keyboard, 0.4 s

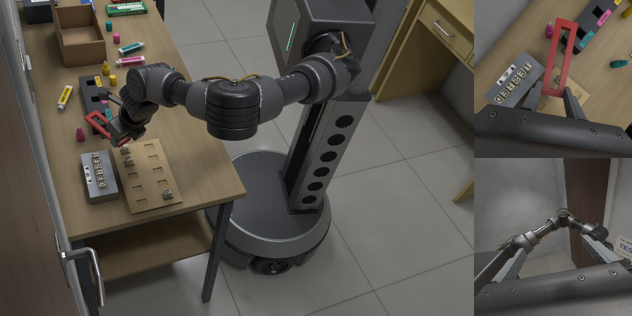R 74 575 1070, 17 7 -98, -98 -7 -18, 110. L -173 968 852, -26 93 24, 65 -1 76, 41. Base. Camera 1070, 11 76 64, 99 -14 0

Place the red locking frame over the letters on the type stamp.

L> a42 f18 s58 e22 x9
